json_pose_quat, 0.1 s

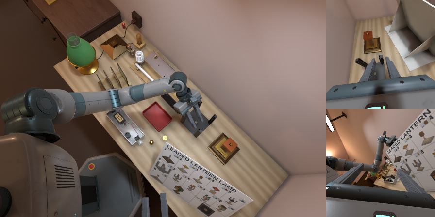R 366 -84 1033, 13 99 4, 51 -3 -86, 128. L 641 206 952, 32 -55 -77, -87 -50 0, 38. Base. Camera 382 -32 1927, 10 33 -94, 98 -22 3
{"right": {"position": [0.366, -0.084, 1.033], "rotation": [0.683, -0.677, -0.138, -0.237], "gripper": 0.128}, "left": {"position": [0.641, 0.206, 0.952], "rotation": [0.169, 0.814, -0.471, 0.295], "gripper": 0.038}, "base": [0.000, 0.000, 0.000]}

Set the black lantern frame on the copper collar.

{"right": {"position": [0.365, -0.084, 1.034]}, "left": {"position": [0.644, 0.201, 0.936]}}
